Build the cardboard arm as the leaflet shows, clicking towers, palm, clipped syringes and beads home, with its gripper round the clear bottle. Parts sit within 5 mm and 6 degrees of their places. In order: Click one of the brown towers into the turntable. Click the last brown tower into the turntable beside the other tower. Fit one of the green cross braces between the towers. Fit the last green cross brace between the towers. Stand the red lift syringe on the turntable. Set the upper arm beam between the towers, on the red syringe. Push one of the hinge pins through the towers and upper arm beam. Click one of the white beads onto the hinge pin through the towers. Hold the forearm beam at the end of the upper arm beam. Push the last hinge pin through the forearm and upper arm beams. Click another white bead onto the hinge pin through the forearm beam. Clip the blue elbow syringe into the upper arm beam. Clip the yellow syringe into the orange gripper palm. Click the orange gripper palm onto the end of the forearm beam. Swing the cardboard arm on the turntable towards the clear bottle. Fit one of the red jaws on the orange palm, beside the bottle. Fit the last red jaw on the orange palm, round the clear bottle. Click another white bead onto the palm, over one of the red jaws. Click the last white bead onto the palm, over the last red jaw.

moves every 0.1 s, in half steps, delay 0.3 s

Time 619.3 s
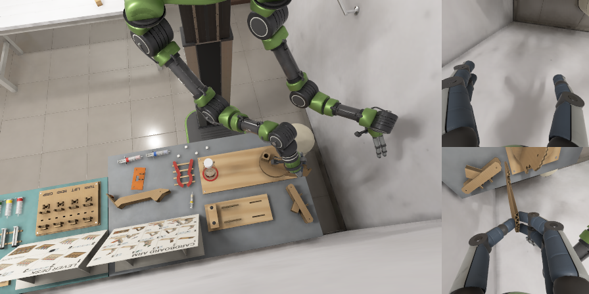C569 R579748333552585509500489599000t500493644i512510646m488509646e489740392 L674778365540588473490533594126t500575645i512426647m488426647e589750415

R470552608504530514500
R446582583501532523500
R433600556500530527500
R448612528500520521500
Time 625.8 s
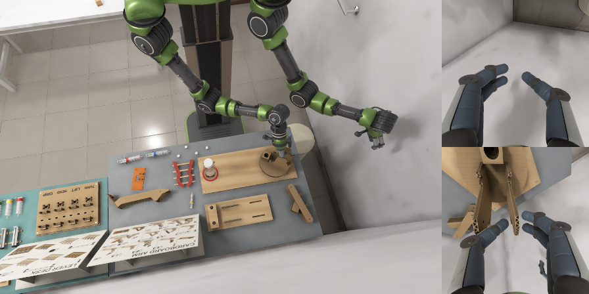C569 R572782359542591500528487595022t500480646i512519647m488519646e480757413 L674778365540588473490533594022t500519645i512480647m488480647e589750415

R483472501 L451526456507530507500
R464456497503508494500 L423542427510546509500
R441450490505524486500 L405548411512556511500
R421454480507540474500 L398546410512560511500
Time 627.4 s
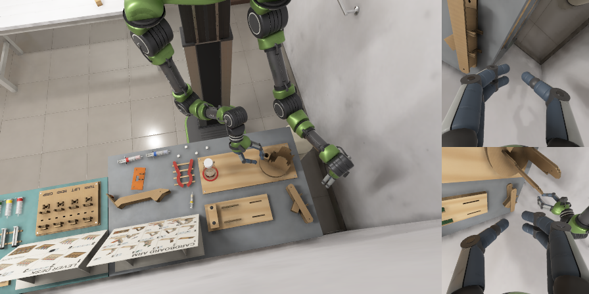C569 R531766340569560460573445541022t500480646i512519647m488519646e451771418 L617798320492597478582519554020t500519646i512482647m488482647e567751399

R411492452505562459500 L362514450510570498500
R411492452505562459500 L365512456508570497500
R410494456505560459500 L368510461508568497500
R409494458505560459500 L371510467507566495500
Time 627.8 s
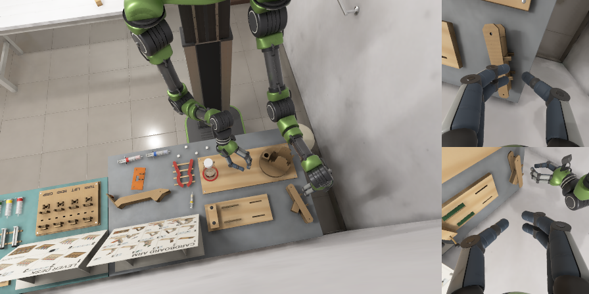C569 R516764330564547439567427513022t500480646i512519647m488519646e444773422 L594802310485598489597516517020t500519646i512482647m488482647e558750395

R409494460504560457500 L373510471507564495500
R408494465504560457500 L371508475507564495500
R406494466504560457500 L367508477507566493500
R405494468502560456500 L362508480507568493500
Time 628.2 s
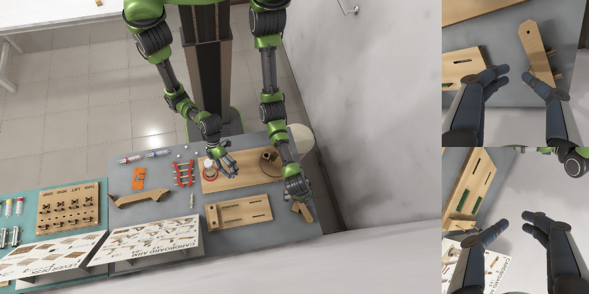C569 R501763322548535420547412490022t500480646i512519647m488519646e439774425 L572804303486599501597514479020t500519646i512482647m488482647e548749392

R404494472502560456500 L358506484505570491500
R404494475502558456500 L356506488504572490500
R403494479501558455500 L357504491502572489500
R401494481501558455500 L357502494502570489500
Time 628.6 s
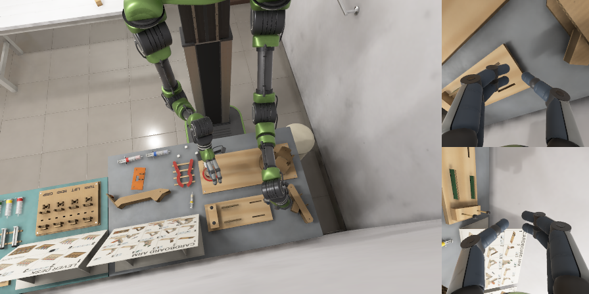C569 R484762315525528407517404476022t500480646i512519647m488519646e436774428 L549806299492599510582512443020t500519646i512482647m488482647e538748390

R402494483501558455500 L357500497502568489500
R402494486501558455500 L361500501501566487500
R402494489499558453500 L367500504499562489500
R400494491498558455500 L394498504498550490500
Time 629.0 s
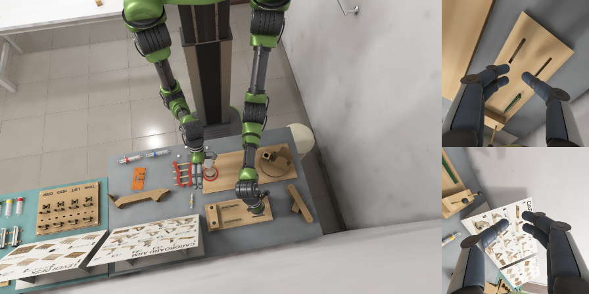C569 R467761311499525403482405475022t500480646i512519647m488519646e434775429 L525806297504599513552509415020t500519646i512482647m488482647e527747390

R401494493498558455500 L438498503498530496500
R399494495496558456500
R401496496495558455500
R402496498495558455500
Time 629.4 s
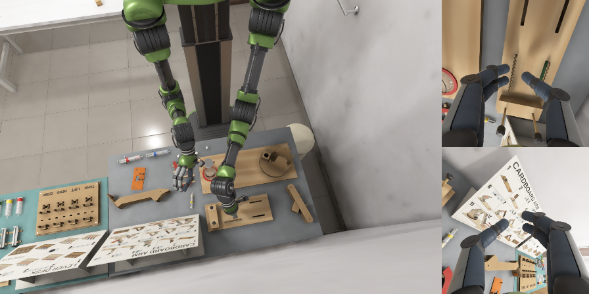C569 R449761309474529408450414487022t500480646i512519647m488519646e433775428 L504807297516598510521507402020t500519646i512482647m488482647e518745391

R401496499494558454500 L500498503500500500500
R398494499494558454500
R398494499492558455500
R398496499492556455500
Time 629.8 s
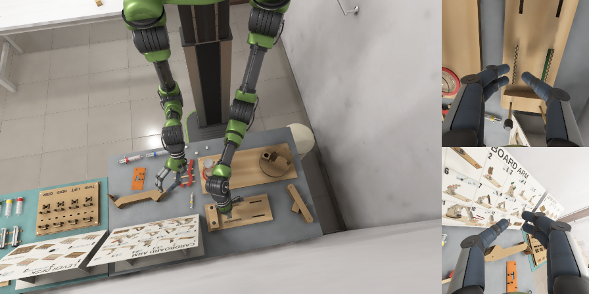C569 R431761308453538420428431510022t500480646i512519647m488519646e433774425 L502807297516598510518507402020t500519646i512482647m488482647e518745391

R400496501491556454500
R398496499489556455500 L503498503
R398496499489556455500
R414496500491546462500
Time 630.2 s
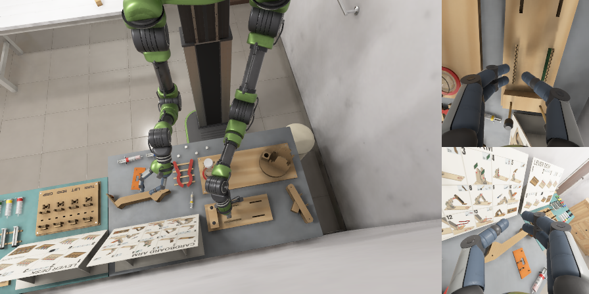C569 R413760307441549436420453538022t500480646i512519647m488519646e431773420 L502807297516598510518507402020t500519646i512482647m488482647e518745391

R448496501493530478500
hold
R497498503499504499500
hold
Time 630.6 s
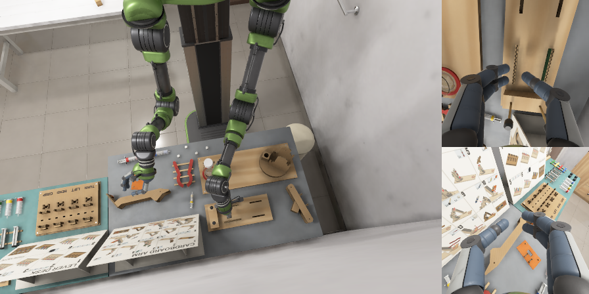C569 R397760307438562452427476563022t500480646i512519647m488519646e428772414 L502807297516598510518507402020t500519646i512482647m488482647e518745391

R503498503
hold
hold
R503498503
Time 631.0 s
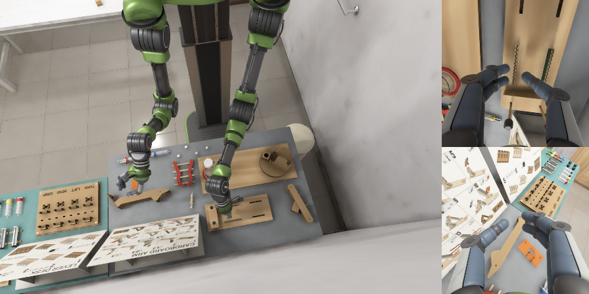C569 R395760307438563454428478566022t500480646i512519647m488519646e428772414 L502807297516598510518507402020t500519646i512482647m488482647e518745391

R506498503 L502496504
hold
hold
hold
hold
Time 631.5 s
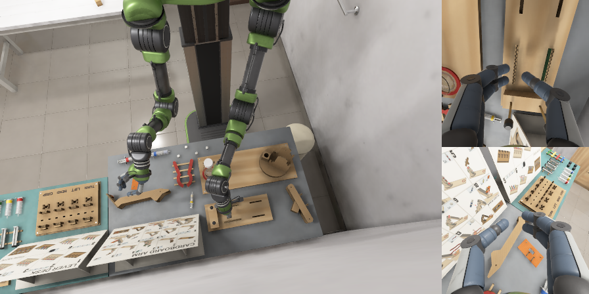C569 R396761307438563454428478566022t500480646i512519647m488519646e428772414 L502806297516598510518507402020t500519646i512482647m488482647e518745391

R465498500496518483500
R429498498493536469500
R401498493489550458500
R399498492488550457500
R428498496491536468500
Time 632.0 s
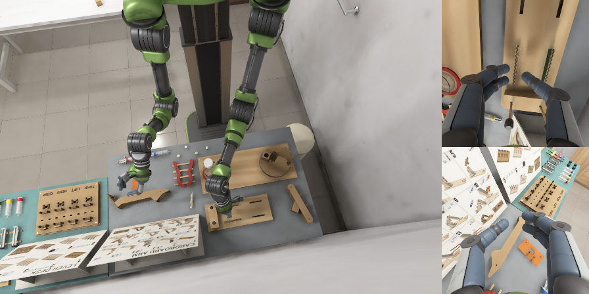C569 R393761307438565456431482570022t500480646i512519647m488519646e426771412 L502806297516598510518507402020t500519646i512482647m488482647e518745391

hold
hold
R500498503 L504498504
hold
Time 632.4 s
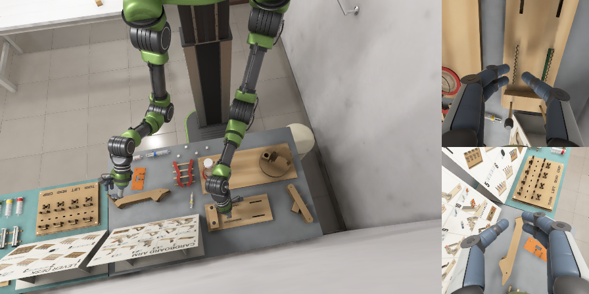C569 R378761306445577467449500586022t500480646i512519647m488519646e421769406 L502806297516598510518507402020t500519646i512482647m488482647e518746391

hold
hold
hold
hold
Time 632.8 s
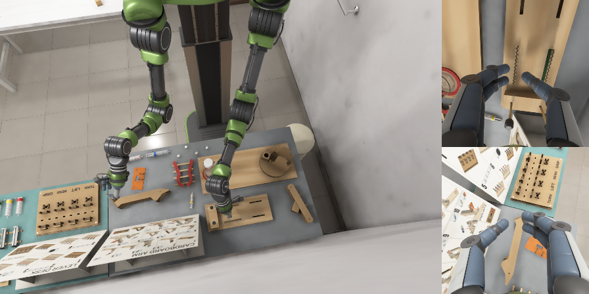C569 R377761306445577468450501587022t500480646i512519647m488519646e421769406 L502806297516598510518507402020t500519646i512482647m488482647e518746391

hold
L507526504
L513552506500502500500
L513558509
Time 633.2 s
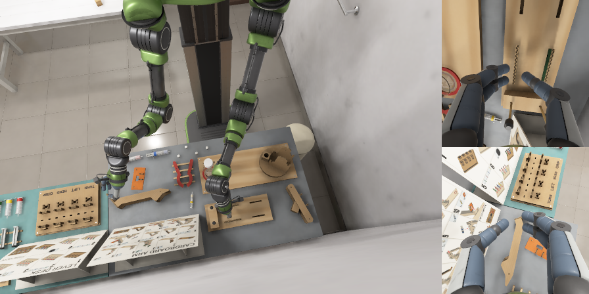C569 R377761306445577468450500587022t500480646i512519647m488519646e421769406 L502806297516598510518507402020t500519646i512482647m488482647e518746391

L512546508
L506526505
hold
hold
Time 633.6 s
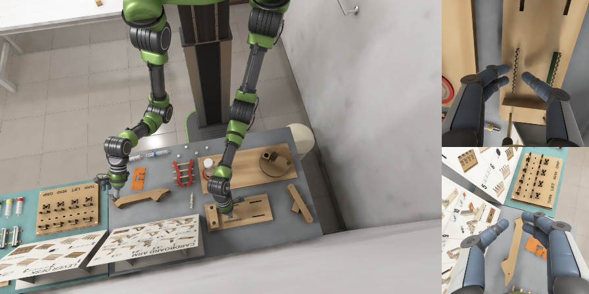C569 R377761306445577468450500587022t500480646i512519647m488519646e421769406 L504815298516598510517507402020t500519646i512482647m488482647e518746391

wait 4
Lt500495500i500505500m500505500
hold
Lt500495500i500505500m500505500
Lt500495500i500505500m500505500
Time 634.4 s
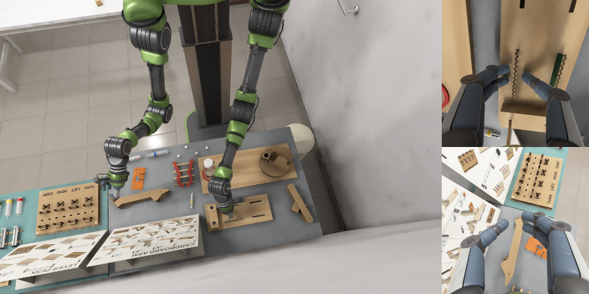C569 R377761306445577468450500587022t500480646i512519647m488519646e421769406 L504817298516598510517507402020t500519646i512482647m488482647e519746391

Lt500495500i500505500m500505500
Lt500495500i500505500m500505500
Lt500495500i500506500m500506500
Lt500494497i500505498m500505498
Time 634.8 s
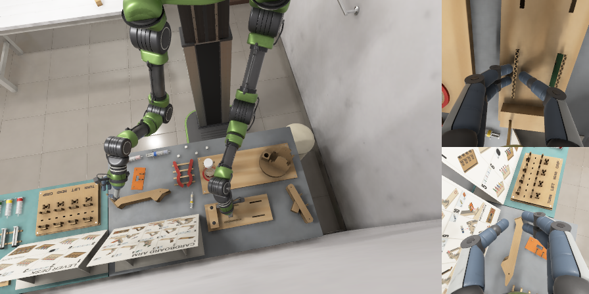C569 R377761306445577468450500587022t500480646i512519647m488519646e421769406 L504817298516598510517507402007t500513646i512488647m488488647e519746391

Lt500483491i500513493m500513493
Lt500473483i500521488m500521488
Lt500471481i500523487m500523487
Lt500472482i500524487m500523487
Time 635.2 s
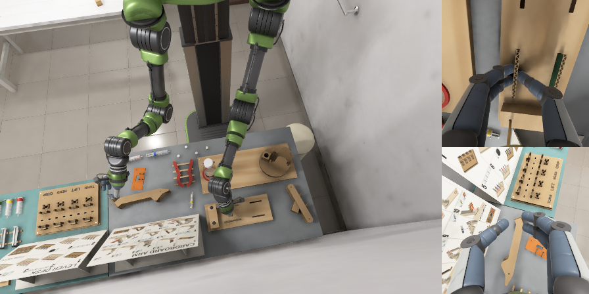C569 R377761306445577468450500587022t500480646i512519647m488519646e421769406 L504817298516598510517507402001t500509645i512491647m488491647e519746391

Lt500473483
hold
hold
L503478503
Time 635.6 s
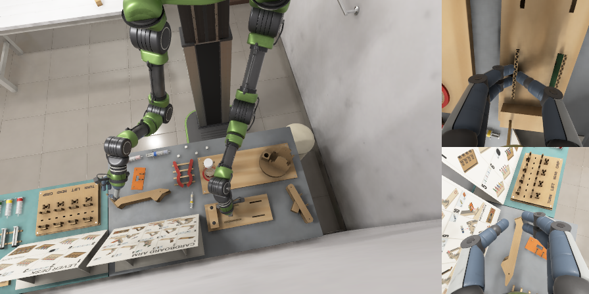C569 R377761306445577468450500587022t500480646i512519647m488519646e421769406 L504817298516598510517507402000t500508644i512491646m488492646e519746391

L503458503500498503500
L502438504502486507500
L497432506508470512500
L493428507511454518500
L488428508514442523500
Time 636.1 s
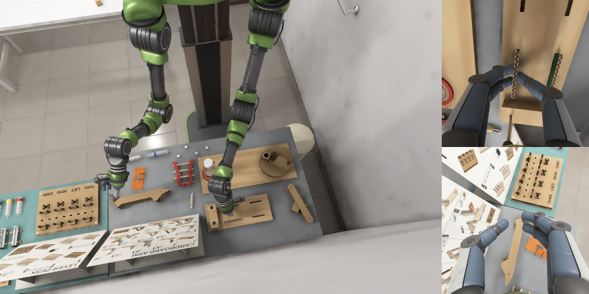C569 R377761306445577468450500587022t500480646i512519647m488519646e421769406 L504811298514598510519507402000t500508644i512491646m488492646e519747392

L480432507513436525500
L472438507511434526500
L462444506511434526500
L455450508511434526500
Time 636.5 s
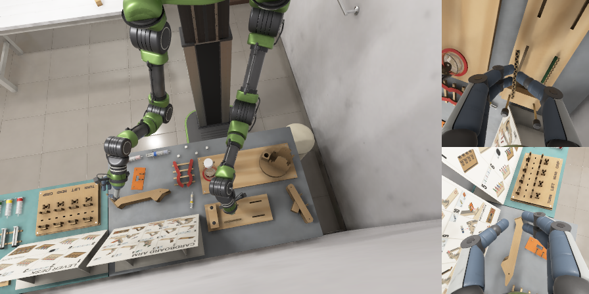C569 R377761306445577468450500587022t500480646i512519647m488519646e421769406 L502799299498598519546517413000t500508644i512491646m488492646e519742387

L447458508511434526500
L439464507510434525500
L430470509511434524500
L423476508511434524500
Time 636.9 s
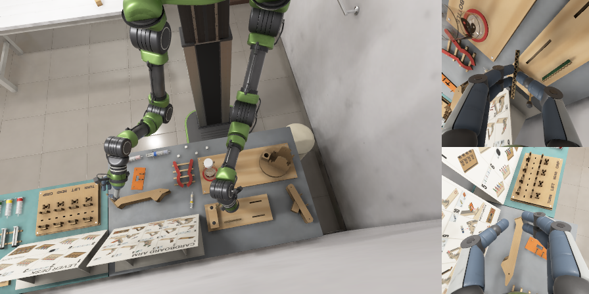C569 R377761306445577468450500587022t500480646i512519647m488519646e421769406 L494791300475595519572531438000t500508644i512491646m488492646e519737384

L414482511512434522500
L411488514512432522500
L407490516512432519500
L406492517514432518500
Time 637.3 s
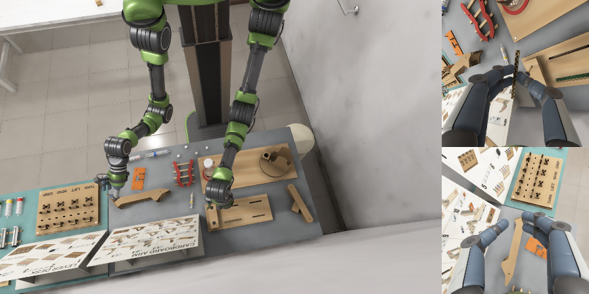C569 R377761306445577468450500587022t500480646i512519647m488519646e421769406 L480787301456589511585545472000t500508644i512491646m488492646e516735382

L405492519513432515500
L403492520515430513500
L406488520515430513500
L407486519515430513500
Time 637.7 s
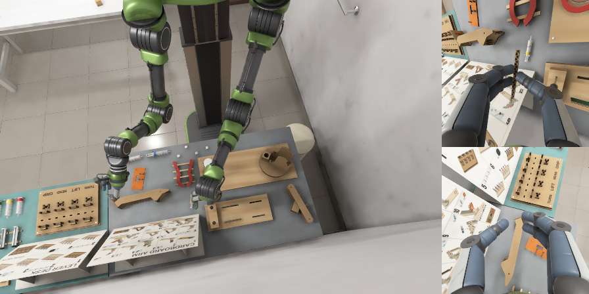C569 R377761306445577468450500587022t500480646i512519647m488519646e421769406 L463786303445584497583555510000t500508644i512491646m488492646e511734383

L412480517516432512500t500474484i500525486m500524487
L416476515516432512500
L419470515518432513500
L421468515516432515500
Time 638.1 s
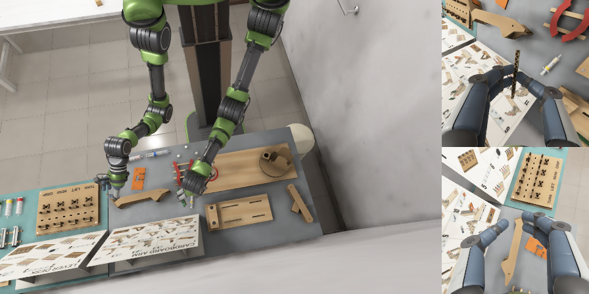C569 R377761306445577468450500587022t500480646i512519647m488519646e421769406 L447784305444580480567558546000t500508644i512491646m488492646e505732385

L424464515518432516500
L426464516518432516500
L427466518521432519500
L430470520521438519500
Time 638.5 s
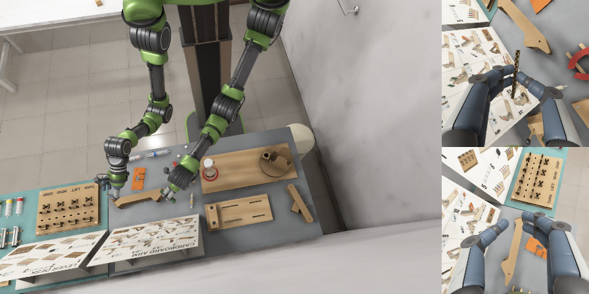C569 R377761306445577468450500587022t500480646i512519647m488519646e421769406 L433779306448579466538556573000t500508644i512492646m488492646e499730387

L453478516516456515500
hold
L495494506
R503496503
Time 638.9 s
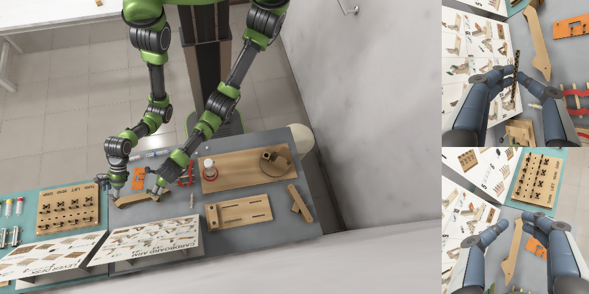C569 R377761306445577468450500587022t500480646i512519647m488519646e421769406 L421774309455578458503549587000t500508644i512492646m488492646e494729389

hold
hold
B499502504
B497507516
B495514532
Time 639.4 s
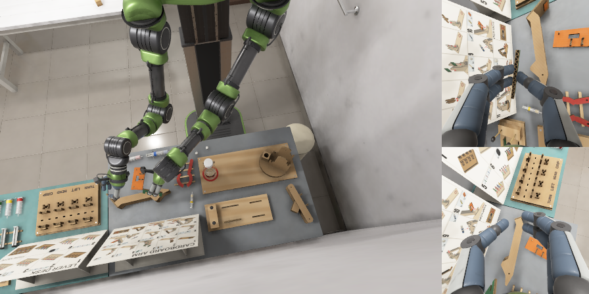C569 R377761306445577468450500587022t500480646i512519647m488519646e421769406 L420773309455578457499548588000t500508644i512492646m488492646e494729389

B492520546
B490525557
B488528565
B488529568
